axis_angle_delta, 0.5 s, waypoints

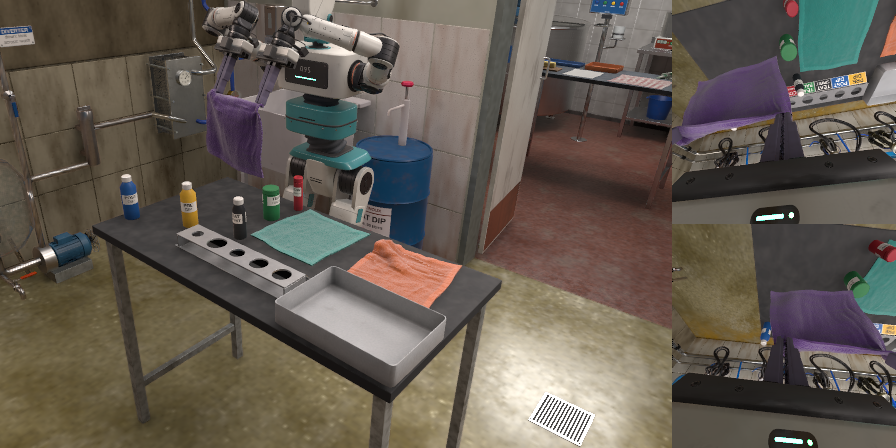R 557 -41 381, 50 -6 -87, 12 99 0, 4. L 583 162 382, 50 -6 -86, 12 99 0, 3. Base. Camera 1808 1256 791, -75 -49 -45, -56 83 3

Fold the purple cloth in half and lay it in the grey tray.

right position: 0.0 -0.1 0.0; rotation: -0.38 -0.03 -0.93 0.1; gripper: 0.0
left position: 0.0 0.0 0.0; rotation: 0.24 0.81 -0.54 0.1; gripper: 0.0
